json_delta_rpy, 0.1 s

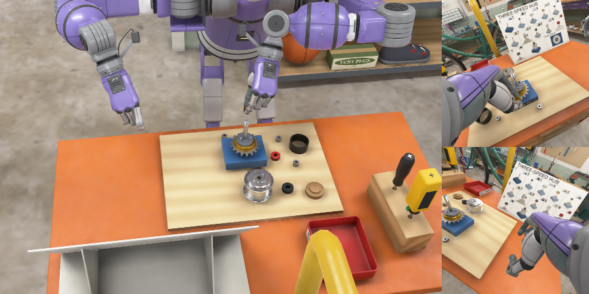R 474 -324 158, -5 26 -97, 98 18 0, 33, tips 15 14 109, 15 81 110, 6 43 74, -10 40 66. L 425 -47 132, 0 -31 -95, -100 1 0, 3, tips 15 -33 125, 16 -58 126, 6 -44 65, -10 -42 57. Camera 1424 -242 1119, -66 8 -75, 10 99 2

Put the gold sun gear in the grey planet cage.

{"right": {"grip": 0.35}, "left": {"position": {"x": 7.7, "y": -1.0, "z": 11.4}, "rotation": {"roll": 0.1, "pitch": 0.1, "yaw": -4.0}, "grip": 0.00}}
